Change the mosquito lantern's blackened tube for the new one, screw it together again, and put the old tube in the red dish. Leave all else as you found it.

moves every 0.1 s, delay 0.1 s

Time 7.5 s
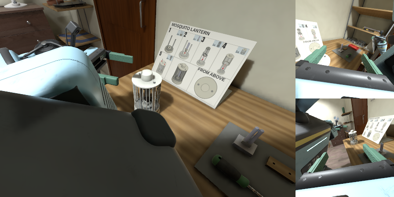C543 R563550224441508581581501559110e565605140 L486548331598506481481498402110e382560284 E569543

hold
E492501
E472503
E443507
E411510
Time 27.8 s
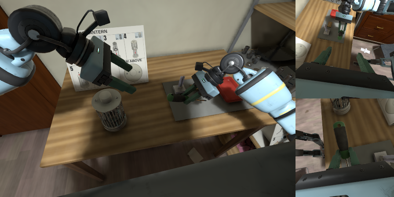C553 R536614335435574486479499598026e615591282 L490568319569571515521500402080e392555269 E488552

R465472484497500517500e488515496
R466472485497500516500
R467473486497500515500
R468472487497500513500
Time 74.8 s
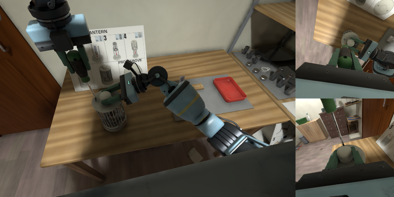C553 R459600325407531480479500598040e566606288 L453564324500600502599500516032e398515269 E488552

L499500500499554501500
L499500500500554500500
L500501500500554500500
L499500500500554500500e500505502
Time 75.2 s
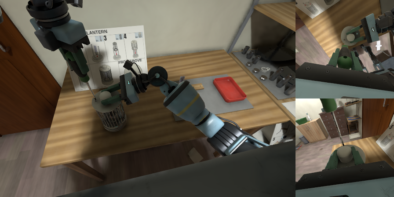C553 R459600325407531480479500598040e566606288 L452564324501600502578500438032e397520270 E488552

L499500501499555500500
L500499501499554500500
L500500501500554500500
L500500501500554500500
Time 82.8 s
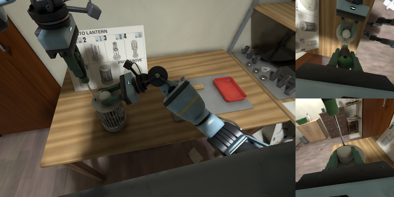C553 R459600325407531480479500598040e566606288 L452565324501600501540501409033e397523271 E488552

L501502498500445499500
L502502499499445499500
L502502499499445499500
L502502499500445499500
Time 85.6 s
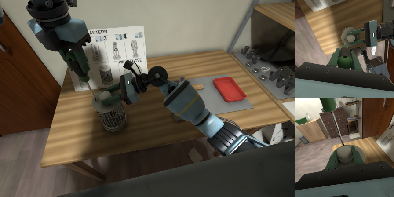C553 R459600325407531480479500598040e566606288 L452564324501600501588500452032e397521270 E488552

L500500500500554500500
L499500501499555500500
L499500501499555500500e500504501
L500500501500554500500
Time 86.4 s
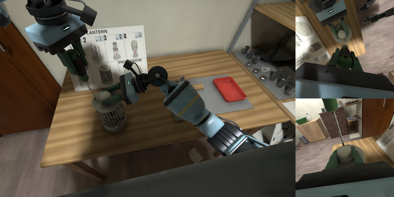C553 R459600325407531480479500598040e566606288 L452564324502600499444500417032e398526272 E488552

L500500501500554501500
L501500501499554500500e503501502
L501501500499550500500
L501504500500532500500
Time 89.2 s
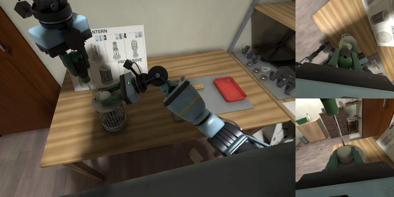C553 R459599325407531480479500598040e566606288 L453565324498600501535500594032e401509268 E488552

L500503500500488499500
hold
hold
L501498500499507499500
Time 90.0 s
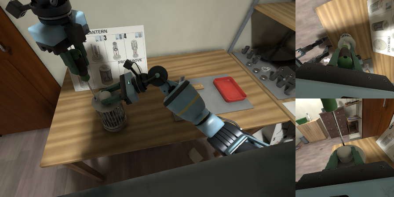C553 R459600325407531480479500598040e566606288 L453563324499600501551500586032e400510268 E488552

L499500500500553500500
L500499499500554500500
L500499499500554500500
L499500500500554500500e498507502
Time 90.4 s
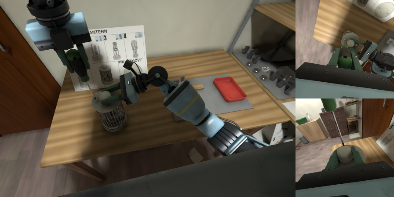C553 R459600325407531480479500598040e566606288 L453563324500600502598500521032e398515269 E488552

L499500500500554500500
L500500500499554500500
L499500500499555500500
L499501501500554500500e498508502
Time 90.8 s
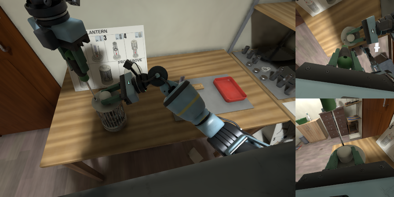C553 R459600325407531480479500598040e566606288 L453563324501600501581500441032e397519270 E488552

L499500501500554500500
L500500500500554500500
L500501500500555500500
L500500500500554500500e501503502
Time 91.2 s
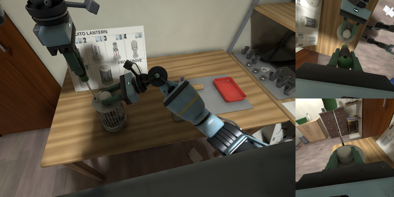C553 R459600325407531480479500598040e566606288 L452564324502600500511500401032e397523271 E488552

L500500501499554500500
L500500501499554501500
L500499501500555500500
L500500501500554500500
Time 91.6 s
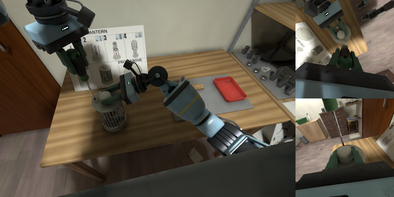C553 R459600325407531480479500598040e566606288 L452563324501600499434500425032e398524272 E488552

L500500500500554500500
L501500500500554500500e501502501
L501501501500550501500
L501504501500531501500
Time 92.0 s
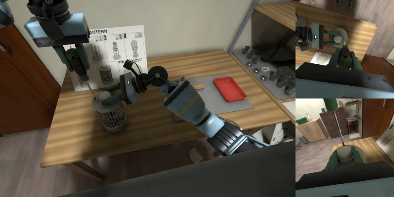C553 R459600325407531480479500598040e566606288 L452564325500600499400500498032e399526273 E488552

L501508500500507500500
L500505499500479500500
L499503500500456500500
L499502499500447499500
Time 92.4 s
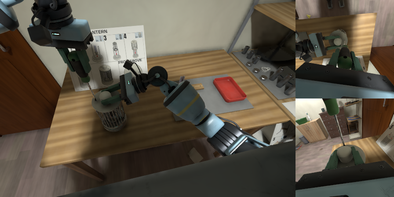C553 R459600325407531480479500598040e566606288 L453565325500600499400500492032e398527273 E488552

L499502499500445499500e497495497
L500502499500445500500
L500502499500445500500
L500502499500445499500
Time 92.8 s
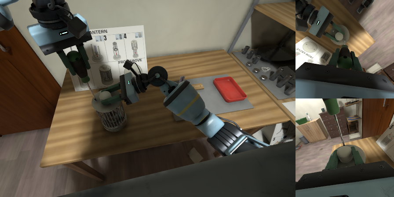C553 R459600325407531480479500598040e566606288 L452565324501600500439500421032e398525272 E488552

L500502499500445499500e497494496
L500502498500445499500
L501502499500445499500
L501502499499445499500
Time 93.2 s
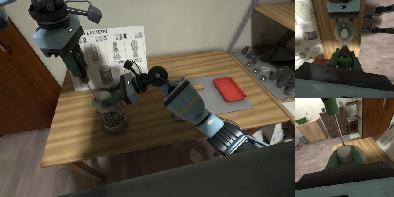C553 R459600325407531480479500598040e566606288 L452566324501600501517501401032e397522271 E488552

L502502499499445499500e501493499
L502502499500445499500
L502503499500446499500
L502503500500445499500e502492498
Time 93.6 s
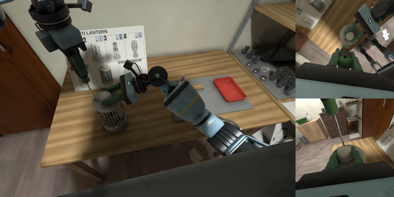C553 R459600325407531480479500598040e566606288 L452565324500600502585501447032e397519270 E488552

L502503500500445499500
L501503500500446499500
L501503500500445499500
L501503501500445499500e503491498
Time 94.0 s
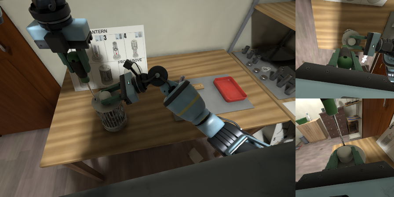C553 R459600325407531480479500598040e566606288 L453565324499600502596501527032e399515269 E488552

L501503501500445499500
L501503501500445499500
L501503501500449499500
L500503500500469499500
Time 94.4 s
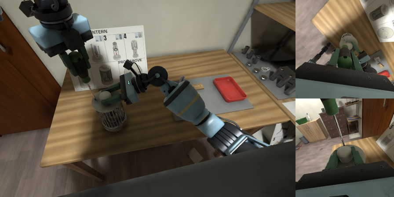C553 R459600325407531480479500598040e566606288 L453565324498600501545500589032e401511269 E488552

L500503500500489499500
hold
hold
L501498500500507500500
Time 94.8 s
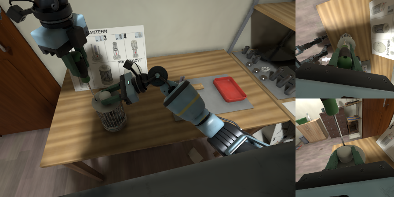C553 R459600325407531480479500598040e566606288 L453565324498600500528500596032e401511269 E488552

L501493500500516500500
L500493500500532500500
L499497499499547500500e497504500
L500500499499553500500
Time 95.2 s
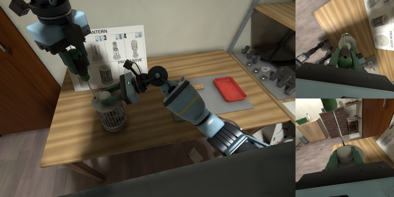C553 R459600325407531480479500598040e566606288 L453563324498600501561500580032e400512269 E488552

L500500500500554500500
L500500499500554500500
L499500499500554500500
L499500500499554500500
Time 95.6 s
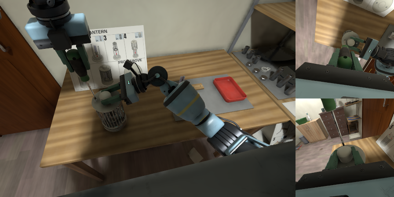C553 R459600325407531480479500598040e566606288 L453563324499600502600500509032e398516269 E488552

L499500500499554500500e498506501
L500500500500554499500
L500500500500554500500
L499501500500555500500
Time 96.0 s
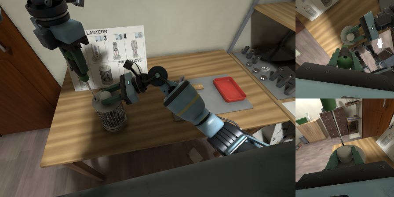C553 R459600325407531480479500598040e566606288 L453563324501600501574500432032e397520270 E488552

L499500501499555500500
L499500501499554500500e501504502
L500500501500554500500
L501500501500555500500
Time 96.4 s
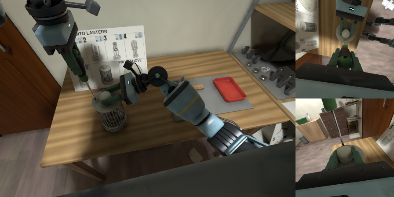C553 R459600325407531480479500598040e566606288 L452564324502600500499500400032e397523271 E488552

L500500501500554500500
L500500501500554501500
L500500500500554501500
L500500500499554500500
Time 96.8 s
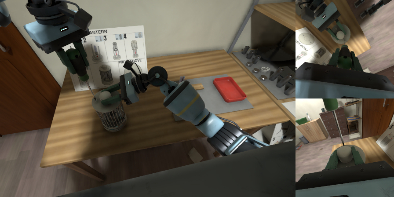C553 R459600325407531480479500598040e566606288 L452564324501600499425500434032e398526273 E488552

L501500501499554500500e502503502
L501500501500554500500
L501500500500550500500
L501503500500531500500
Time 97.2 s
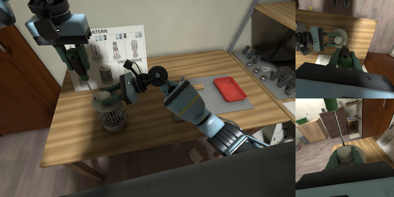C553 R459600325407531480479500598040e566606288 L452563324500600498400500509032e399527273 E488552

L500508500500508501500
L500506500500479500500
L499502500500456500500e497497497
L499502499500447500500
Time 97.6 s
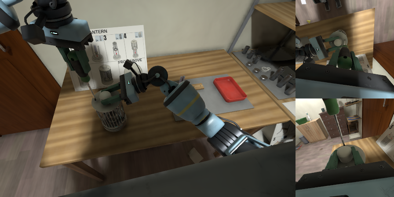C553 R459600325407531480479500598040e566606288 L452565325500600498400500504032e399528273 E488552

L499502499500445500500
L500502499500445500500e498494497
L500502499500446499500
L500502499500445499500
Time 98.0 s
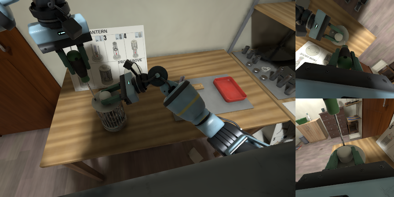C553 R459600325407531480479500598040e566606288 L452565325500600499430500429032e398526272 E488552

L500502499500445499500
L501502499500445499500
L501502499500445499500e498494497
L501502499500446499500
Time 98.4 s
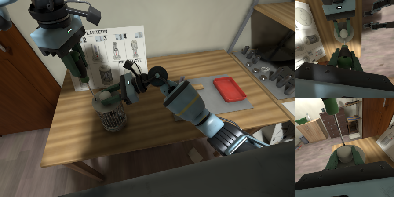C553 R459600325407531480479500598040e566606288 L452565324501600501506501400032e397523271 E488552

L501502499500446499500
L501502499500446499500e499493497
L501502499500445499500
L502503499500446499500
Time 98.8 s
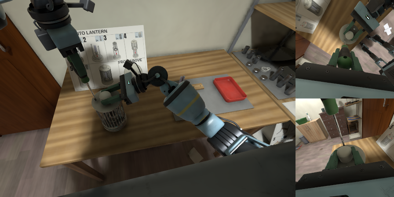C553 R459600325407531480479500598040e566606288 L452565324500600502578501437032e397520270 E488552

L502503500500446499500
L502503500500446499500e502492498
L501503501500446499500
L501503501500446499500
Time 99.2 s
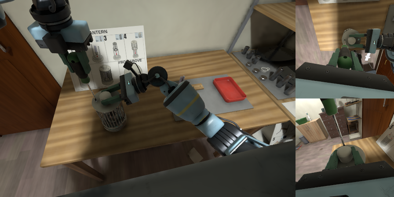C553 R459600325407531480479500598040e566606288 L453565324499600502599501516032e398516270 E488552

L501503501500446499500
L501503501500445499500e503491498
L501503501501449499500
L501503500500468500500
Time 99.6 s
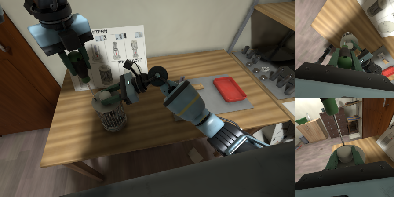C553 R459600325407531480479500598040e566606288 L453565324498600501556500583032e400513269 E488552

L500503500500489500500
hold
hold
L500499501
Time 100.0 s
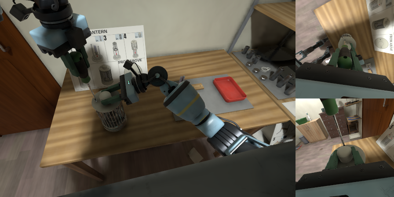C553 R459600325407531480479500598040e566606288 L453565324498600501539500592032e400512269 E488552

L499495500
L497488499
L492483498
R500498500 L485482497
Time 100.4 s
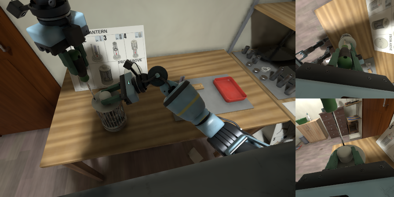C553 R459600325407531480479500598040e566606288 L452561324498600501539500592032e399511267 E488552

R500496500 L480484496
R500493500 L481488497
R500492500 L486493497
R500493500 L494497499
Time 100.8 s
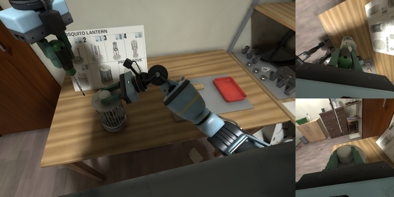C553 R459598325407531480479500598040e566605289 L444555322499600501539500592032e395509263 E488552

R500496500 L499499500
R500498500
hold
hold
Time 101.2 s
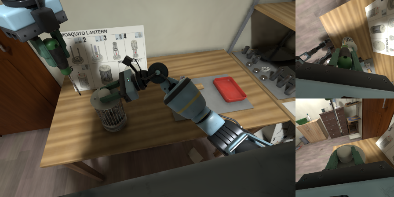C553 R459596325407531480479500598040e566605290 L443555322498600501540500592032e395509263 E488552

hold
R501496500 L499499495501502500500
R501490500 L498499489503504501500
R500480500 L496498480505507503500
R499471499 L495497473507510504500
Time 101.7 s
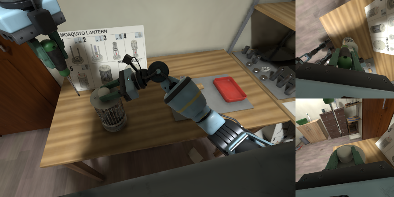C553 R459593325407531480479500598040e566603291 L443555319497600504544498590032e391509259 E488552

R500463499 L495497470508512504500
R500459500 L495498469508512505500
R500457500 L495497472508512505500e483495476
R500456500e492481514 L495497475508512505500
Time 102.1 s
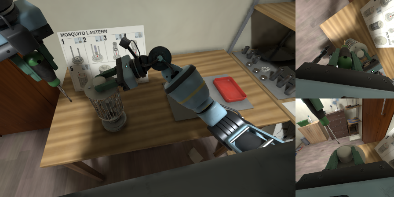C553 R459577325407531480479500598040e565596298 L441554306491598518559491580032e383507249 E488552

R502458501e492482514 L496498478508512504500
R505462502 L497498481508511504500
R515472507 L498498486506508503500
R528483512 L499498491503505502500
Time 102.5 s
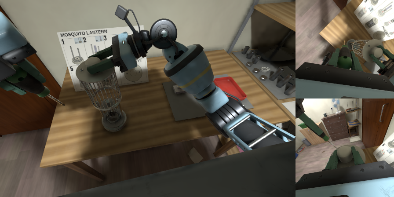C553 R461559326407531480479500598040e564588304 L439553296489594532573486567032e378508241 E488552

R538494517 L500499496
R544500520
R544506520
R542511518
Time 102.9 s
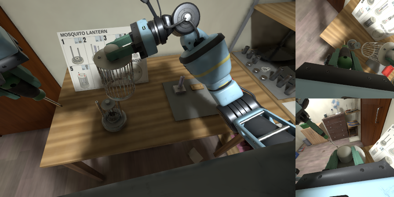C553 R478557334407531480479500598040e575588303 L439552295489594533575486565032e377508240 E488552

R536521516
R530531513
R527538512e513516484
R524542511 L500500500
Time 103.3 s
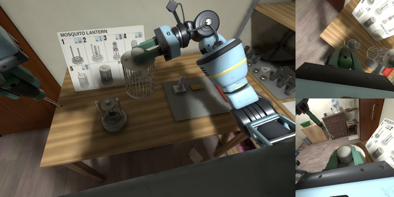C553 R493568341407531480479500598040e584593298 L439552295489594533575486565032e377508240 E488552

R518545508
R513547506500500500500
R507546503
R502545501
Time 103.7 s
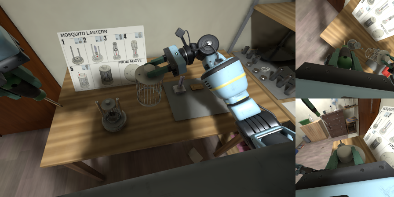C553 R501588344407531480479500598040e587599292 L439553295489594533575486565032e377508240 E488552

R500538500
R500529500
R500519500
R500512499
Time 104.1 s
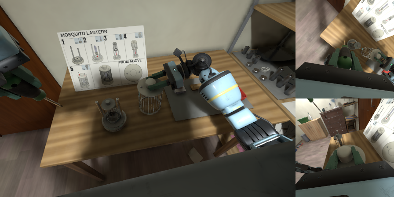C553 R501604344407531480479500598040e586603288 L439553295489594533575486565032e377508240 E488552

R500507499
R500504500500500500526
R500502500
hold
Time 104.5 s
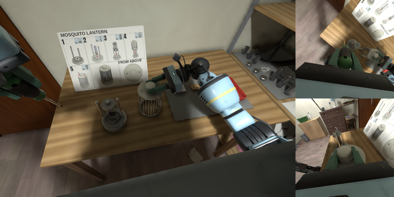C553 R501606344407531480479500598050e586604288 L439553295489594533575486565032e377508240 E488552

hold
hold
hold
R500494500
R500487500
